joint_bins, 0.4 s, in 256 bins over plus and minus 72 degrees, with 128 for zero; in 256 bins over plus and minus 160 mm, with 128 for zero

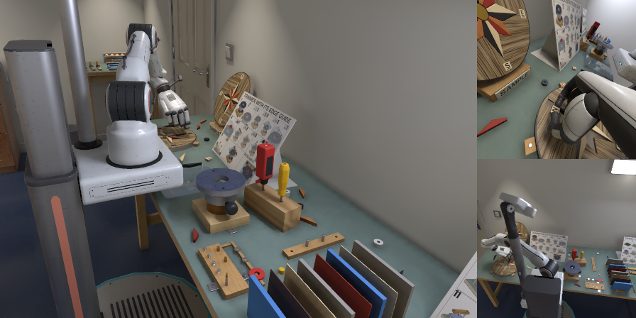R joints -69 60 64 -59 105 133, 396 529 865, 22 4 -97, 12 -99 -1, 5, tips 25 46 155, 25 83 157, 9 62 94, -14 59 84, -30 57 76. Torso joints 574. Base. Camera -112 -1015 1434, 43 80 -41, 89 -45 4

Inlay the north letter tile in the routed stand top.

133 130 126 129 130 133 0 128 128 128 128 128 128 128 128 128 128 128 128 128 128 128 128 128 128 128
